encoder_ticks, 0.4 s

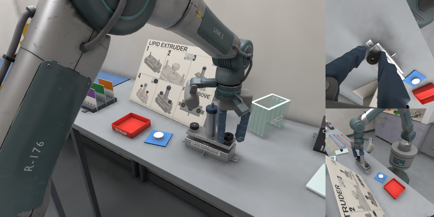R joints 28 32 88 0 60 -40, 559 -275 78, 0 0 -100, -22 98 0, 36. Torso joints 31. Camera -7 -267 473, 84 26 -47, 28 -96 -4
2361,2410,3051,2047,2727,1592,36,31

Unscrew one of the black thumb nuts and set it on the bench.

2368,2411,3049,2051,2728,1427,22,32
